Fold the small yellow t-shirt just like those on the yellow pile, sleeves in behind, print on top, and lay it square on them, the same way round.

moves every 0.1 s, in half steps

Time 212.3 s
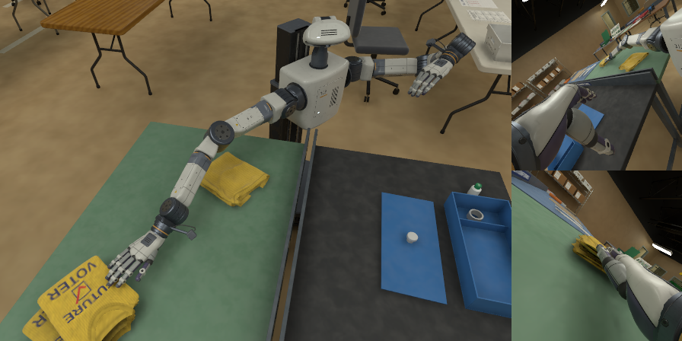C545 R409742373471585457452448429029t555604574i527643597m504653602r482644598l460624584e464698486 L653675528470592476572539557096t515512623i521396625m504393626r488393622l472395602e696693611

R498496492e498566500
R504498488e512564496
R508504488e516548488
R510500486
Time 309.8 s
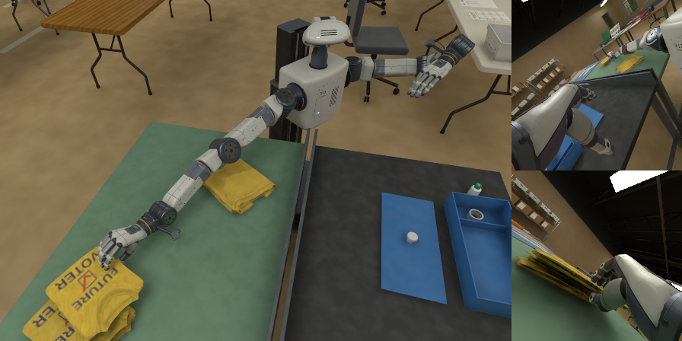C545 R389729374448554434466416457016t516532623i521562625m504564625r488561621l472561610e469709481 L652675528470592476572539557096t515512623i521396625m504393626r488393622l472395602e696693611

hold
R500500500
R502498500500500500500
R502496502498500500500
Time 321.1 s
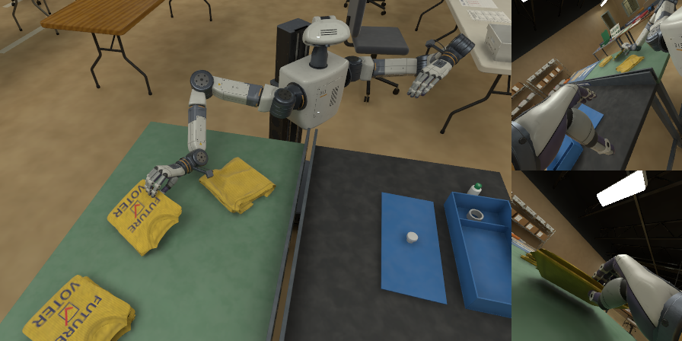C545 R409724440447547429472412463011t515533624i521559625m504559625r488560621l472557609e442684556 L652675528470592476572539557096t515512623i521396625m504393626r488393622l472395602e696693612

R500510502
R498508500504500498500
R500506500502500498500
hold
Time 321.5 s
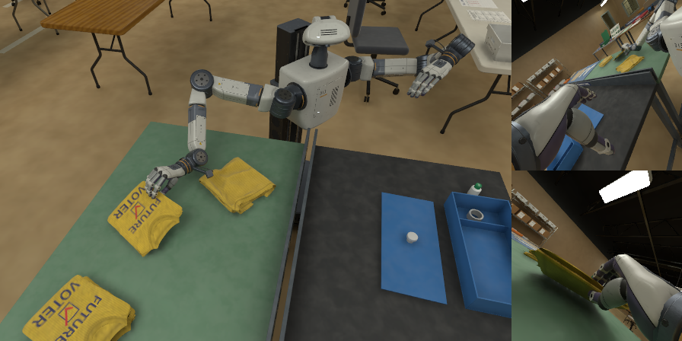C545 R409726441447549431470413461011t515533624i521559625m504559625r488560621l472556609e442683555 L652675528470592476572539557096t515512623i521396625m504393626r488393622l472395602e696693612

hold
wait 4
R500500500502500500500t500512497
R498502498502500498500t500505499i500496499m500498500
R498502498504500496500t500499500i500501500m500501500
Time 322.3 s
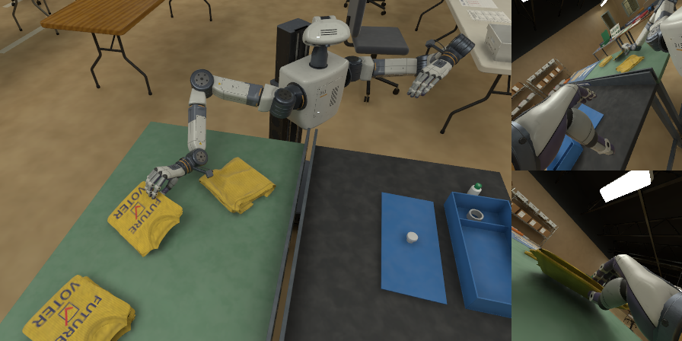C545 R409726441448550431469414460013t515531624i522559625m504559625r488560621l472556609e442683555 L652675528470592476572539557096t515512623i521396625m504393626r488393622l472395602e696693612

R498502498504500496500t500498500i500503500m500503500r500503500l500503500
R498502498506500496500t500496500i500505500m500505500r500505500l500505500
R498504496506500496500t500488500i500514500m500514500r500514501l500519500
R498506496506500496500t500486499i500514500m500513500l500517501
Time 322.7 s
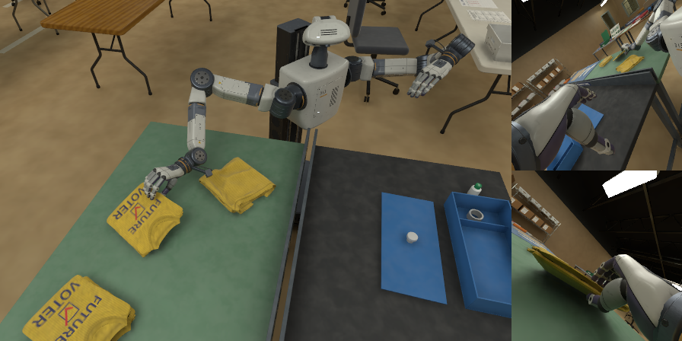C545 R409727440449554433467416457031t515523625i522569626m504569625r488569621l472568609e443681555 L652675528470592476572539557096t515512623i521396625m504393626r488393622l472395602e696693612

R498506496508500496500t500487499r499510501l500513500
R498508498508500494500t500491499i500503500l500506500
R500508498508500492500l500503500
R500510498510500492500t500502500
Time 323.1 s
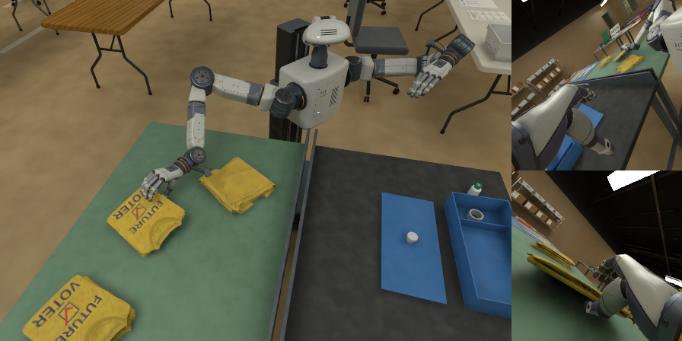C545 R409729440452560436463420452048t515511624i522575625m504575625r487575622l472578609e443679554 L652675528470592476572539557096t515512623i521396625m504393626r488393622l472395602e696693612

R498512498512500492500t500505501
R498514498512500492500t500506501
R500514498510500492500t500505501
R500512498510500492500
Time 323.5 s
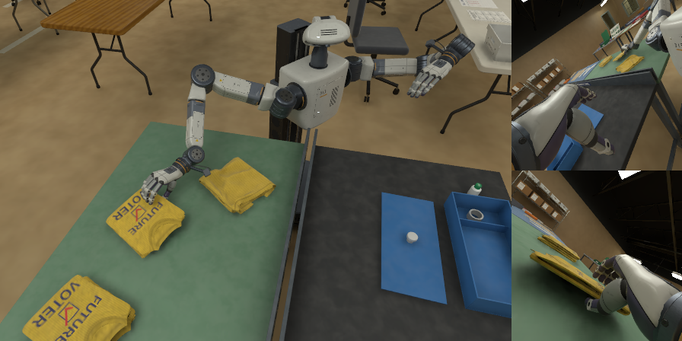C545 R409732439455567441459426447043t515517625i522575625m504575625r487575622l472578609e444676552 L652675528470592476572539557096t515512623i521396625m504393626r488393622l472395602e696693612

R500510498512500492500t500502500
R500506500510500492500
R502504504508500494500
R506500508506500496500t500499500
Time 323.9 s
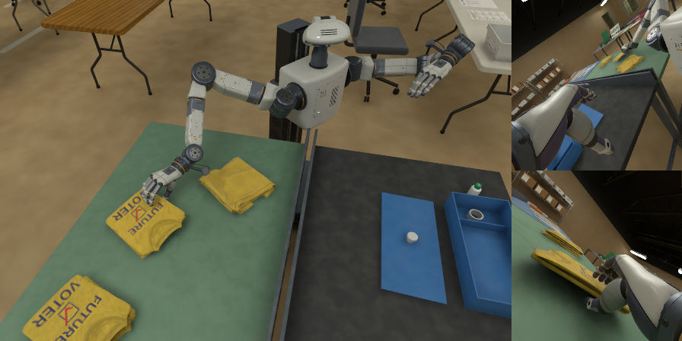C545 R409734440459574446455432441041t515519625i522575625m504575625r487575622l472578609e445672550 L652675528470592476572539557096t515512623i521396625m504393626r488393622l472395602e696693612

R508500512506500496500e510474498
R510500512506500496500e510476500
R510502514506500496500e508482504
R508500512t500500499e506486506
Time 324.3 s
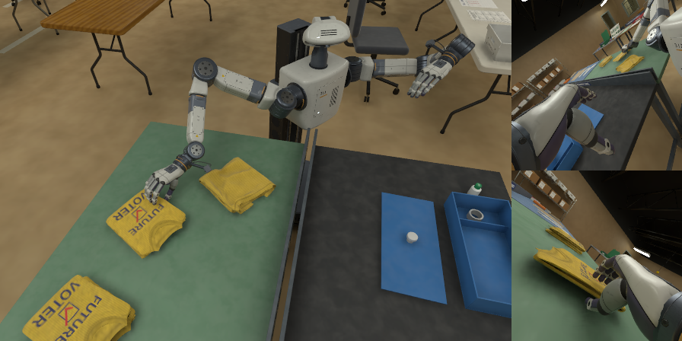C545 R411734442461577449454436439042t515517625i522575625m504575625r487575622l472578609e446668550 L653676528470592476572539557096t515512623i521396625m504393626r488393622l472395602e696693612

R506498512502500498500e506488506
R508500510504500498500e504490504
R508500508t500501500e504490504
R506500508502500498500
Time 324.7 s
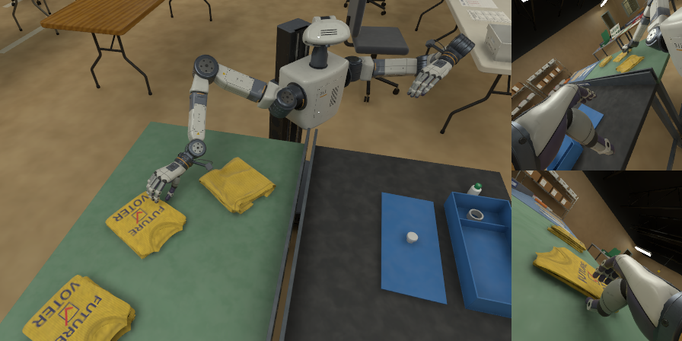C545 R413734444462578450453438438042t515518624i522575625m504575625r487575622l472578609e447665551 L652675528470592476572539557096t515512623i521396625m504393626r488393622l472395602e696693612

R504500508
hold
hold
hold
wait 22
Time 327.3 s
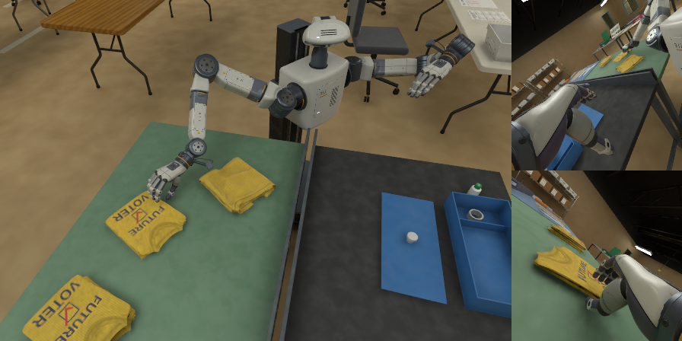C545 R413734445463578451453438438041t515518624i522575625m504575625r487575622l472578609e448665552 L652675528470592476572539557096t515512623i521396625m504393626r488393622l472395602e696693612

R500494500 L500494500
R500486500e502482498 L500486500e500486500
R500476500e500472498 L500476500e500474502
R500468500502500500500e498466498 L500468500e500466502
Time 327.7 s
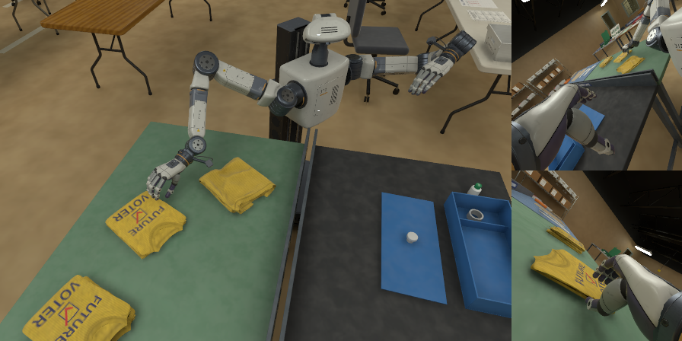C545 R413731445463578450453438438041t515518624i522575625m504575625r487575622l472578609e448662552 L652673528470592476572539557096t515512623i521396625m504393626r488393622l472395602e696690611

R500462500e500460500 L500462500e500460500
R500454500e502454500 L500454500e500456498
R500446500e504448502 L500446500e500450496
R500448500e502450502 L500446500e500452496
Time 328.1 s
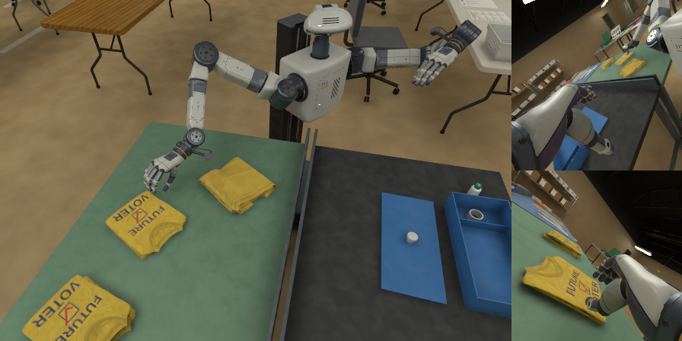C545 R413720445463579451452438437041t515518624i522575625m504575625r487575622l472578609e448652552 L652662528470592476572539557096t515512623i521396625m504393626r488393622l472395602e696681611

R500452500e502452502 L500450500e500452498
R500454500e500456500 L500456500e500456500
R500456500e500456500 L500458500e500456502
R500456500e500456500 L500456502e500456500
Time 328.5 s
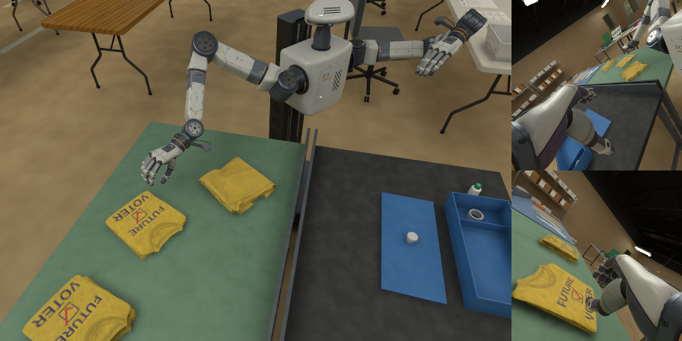C545 R413711445463579451452438437041t515518624i522575625m504575625r487575622l472578609e449643552 L652652528470592476572539557096t515512623i521396625m504393626r488393622l472395602e696672611

R500458500e500458500 L500458502e500458500
R500460500e498460500 L500460500e500460500
R500458500e498458500 L500458498e500456500
R500454500e500454500 L500454500e500452500
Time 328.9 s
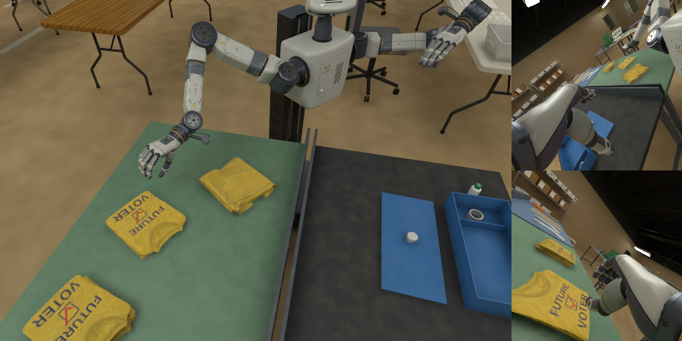C545 R413703445463579451452438437041t515518624i522575625m504575625r487575622l472578609e448634552 L652645528470592476572539557096t515512623i521396625m504393626r488393622l472395602e696663611

R500454500e500454500 L500454500e500454500
R500454500e500454500 L500454500e500454500
R500452500e500454500 L500452500e500454500
R500456500e500456500 L500456500e500454500
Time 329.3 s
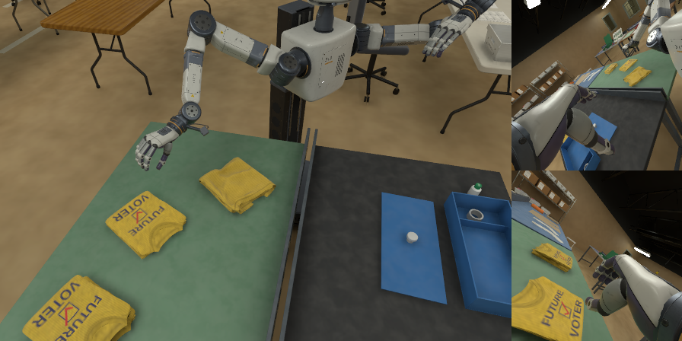C545 R413694445463579451452438437041t515518624i522575625m504575625r487575622l472578609e449624552 L652635528470592476572539557096t515512623i521396625m504393626r488393622l472395602e696654611

R500456500e500456500 L500456500e500456500
R500458500e500456500 L500458500e500456500
R500456500e500456500 L500456500e500456500
R500456500e500456500 L500456500e500456500
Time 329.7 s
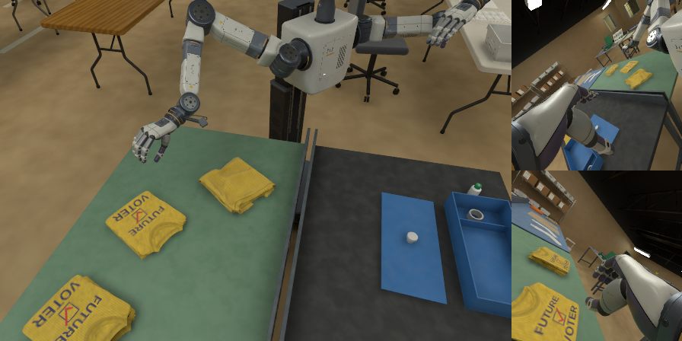C545 R413684445463579451452438437041t515518624i522575625m504575625r487575622l472578609e449616552 L652625528470592476572539557096t515512623i521396625m504393626r488393622l472395602e696645611

R500454500e500456500 L500454500e500456500
R500456500e500456500 L500456500e500456500
R500456500e500456500 L500456500e500456500
R500456500e500456500 L500456500e500456500
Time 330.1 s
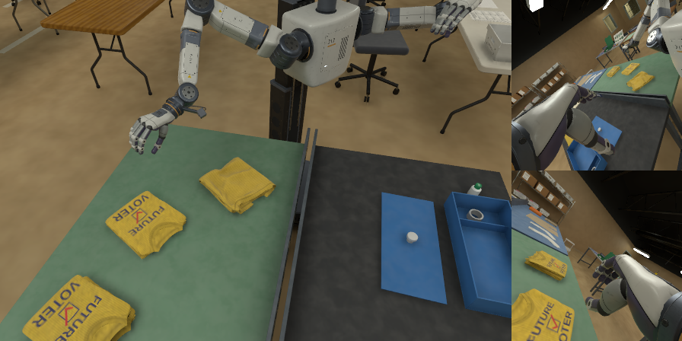C545 R413675445463579451452438437041t515518624i522575625m504575625r487575622l472578609e449606552 L652617528470592476572539557096t515512623i521396625m504393626r488393622l472395602e696635611

R500458500e500458500 L500458500e500458500
R500460500e500460500 L500460500e500460502
R500460500e500460500 L500462500e500460502
R500460500e500460500 L500462500e500460500
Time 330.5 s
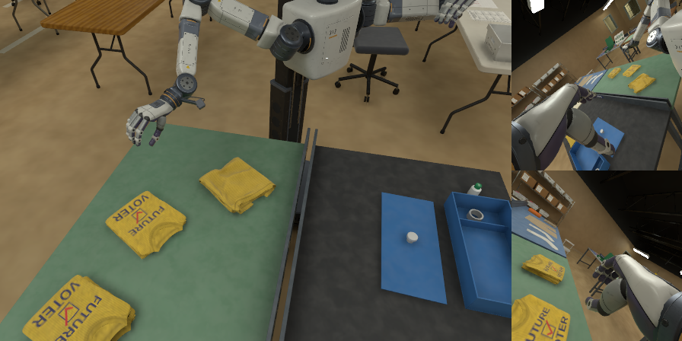C545 R413667445463579451452438437041t515518624i522575625m504575625r487575622l472578609e449598552 L652609528470592476572539557096t515512623i521396625m504393626r488393622l472395602e696627611

R500464500e498462498 L500462500e500462502
R500470500e496466498 L500468500e500464504
R500478500e496474498 L500478500e500472504
R500488500e498486498 L500488500e500484502
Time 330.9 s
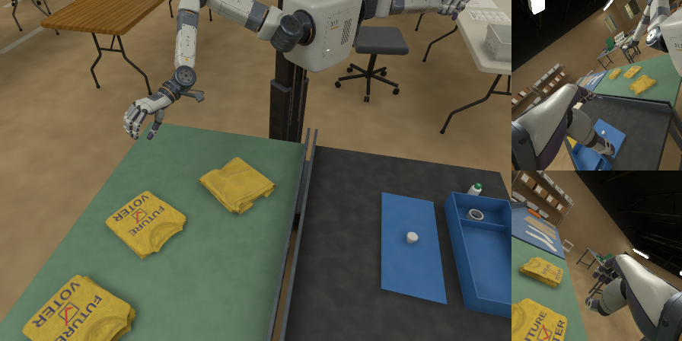C545 R413660445463579451452438437041t515518624i522575625m504575625r487575622l472578609e448591552 L652602528470592476572539557096t515512623i521396625m504393626r488393622l472395602e696620612

hold
hold
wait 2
R502498500 L500498500
B500500496
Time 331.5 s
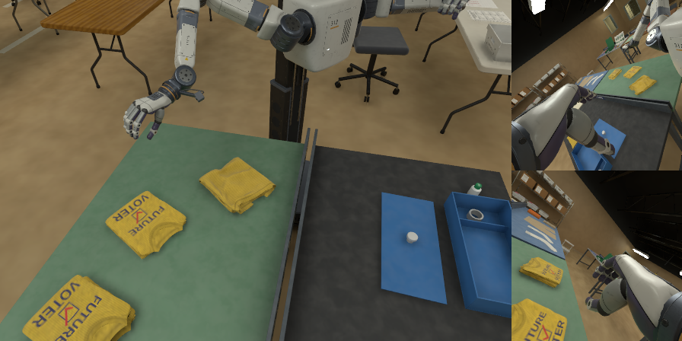C545 R413660445463579451452438437041t515518624i522575625m504575625r487575622l472578609e448590552 L652602528470592476572539557096t515512623i521396625m504393626r488393622l472395602e696619612

B500500485
B500500471
B500500458
B500500447
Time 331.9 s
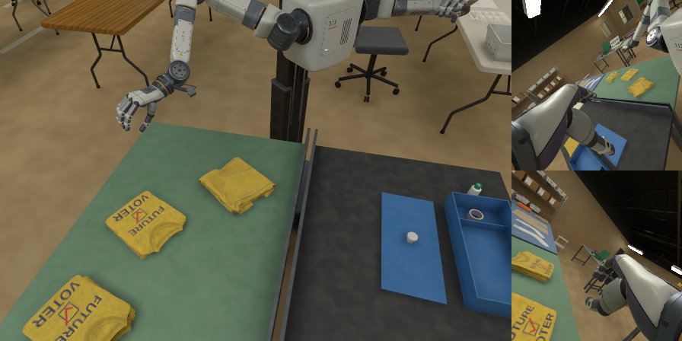C545 R402660457459579454448438441041t515518624i522575625m504575625r487575622l472578609e445590561 L647602520468592478577539551096t515512623i521396625m504393626r488393622l472395602e697619600

B500500438
B500500431
B500500429
B500500427
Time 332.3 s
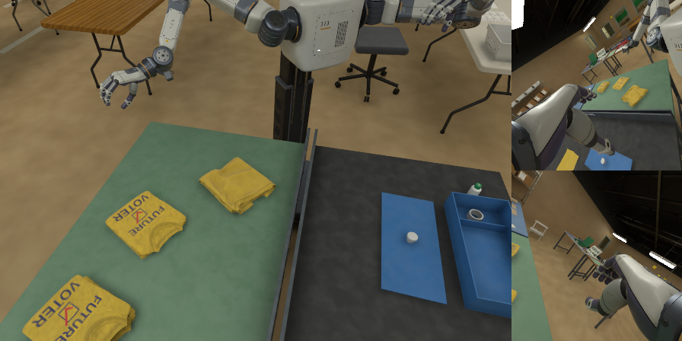C545 R377660492450579464437438453041t515518624i522575625m504575625r487575622l472578609e440590584 L630602503464592485586539534096t515512623i521396625m504393626r488393622l472395602e695619572

B500501429
B500501435
B501500444
B500499453
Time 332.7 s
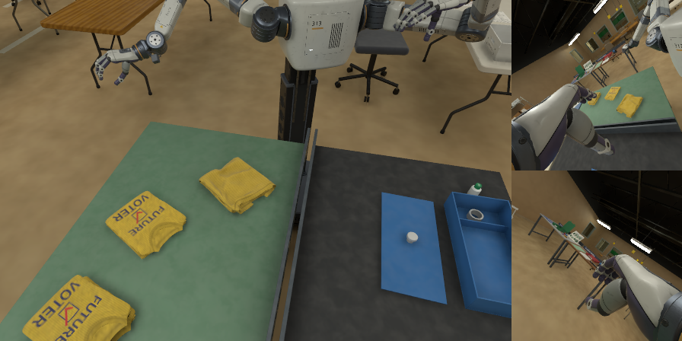C545 R360660530444579474429438467041t515518624i522575625m504575625r487575622l472578609e441590608 L610601491462592493591539516096t515512623i521396625m504393626r488393622l472395602e688619544

R500500498 B499500465
B500500479
hold
hold
